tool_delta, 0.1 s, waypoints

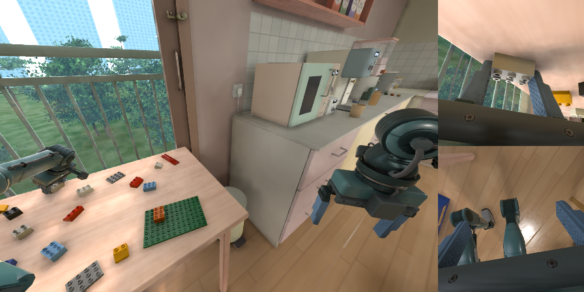R 272 294 191, 0 100 0, 97 0 -23, 110. L -690 442 452, -62 78 8, -13 0 -99, 47. Base. Head 14 29. Camera 462, 0 49 87, 100 0 0

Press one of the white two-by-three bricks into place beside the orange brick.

L500500499500500501489 B500500500
